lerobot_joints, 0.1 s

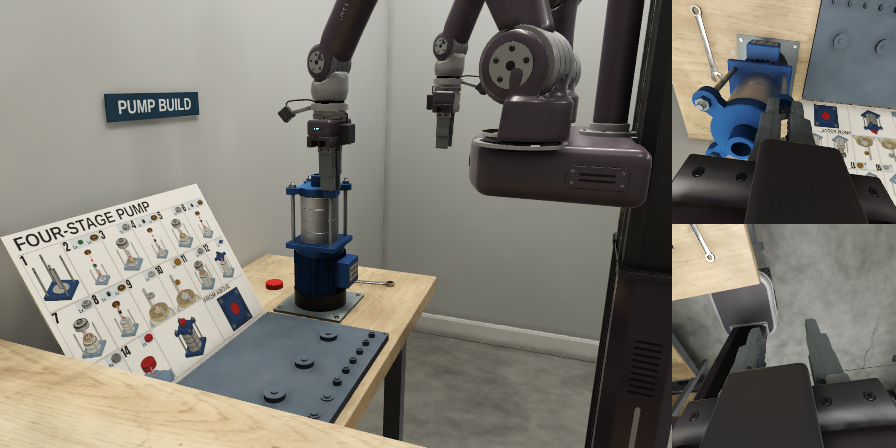R joints 25 0 24 130 1 25 -29, 287 -295 1043, 1 0 -100, 6 -100 0, 44. L joints -15 18 33 97 0 33 -166, 411 90 995, -1 0 -100, 2 100 0, 12. Torso joints 782. Base. Camera -24 996 1180, 41 -88 -26, -91 -42 0
{"right_j1.pos": 25.2, "right_j2.pos": 0.4, "right_j3.pos": 23.5, "right_j4.pos": 130.0, "right_j5.pos": 0.8, "right_j6.pos": 25.5, "right_j7.pos": -29.2, "right_grip.pos": 47, "left_j1.pos": -15.4, "left_j2.pos": 17.9, "left_j3.pos": 32.9, "left_j4.pos": 97.2, "left_j5.pos": 0.4, "left_j6.pos": 32.7, "left_j7.pos": -166.0, "left_grip.pos": 13, "t1.pos": 781.5, "forward.pos": 0.0, "left.pos": 0.0, "turn_left.pos": 0.0}

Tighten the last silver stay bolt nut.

{"right_j1.pos": 25.1, "right_j2.pos": 0.5, "right_j3.pos": 23.5, "right_j4.pos": 130.0, "right_j5.pos": 0.8, "right_j6.pos": 25.5, "right_j7.pos": -29.2, "right_grip.pos": 47, "left_j1.pos": -15.2, "left_j2.pos": 17.8, "left_j3.pos": 33.0, "left_j4.pos": 97.2, "left_j5.pos": 0.9, "left_j6.pos": 32.4, "left_j7.pos": -166.8, "left_grip.pos": 0, "t1.pos": 781.4, "forward.pos": 0.0, "left.pos": 0.0, "turn_left.pos": 0.0}
